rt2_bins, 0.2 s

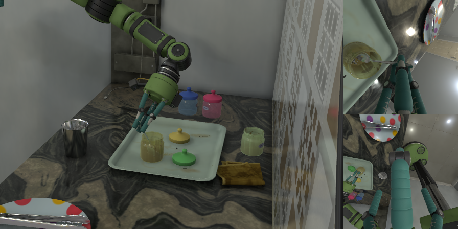R 475 40 437, 0 0 -100, 0 -100 0, 102. L 488 419 112, 25 -67 -70, 63 -43 64, 14. Camera 1416 -116 594, -76 52 -38, 55 84 5

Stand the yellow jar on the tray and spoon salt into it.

0 128 128 128 128 128 128 0 128 128 127 128 128 128 255
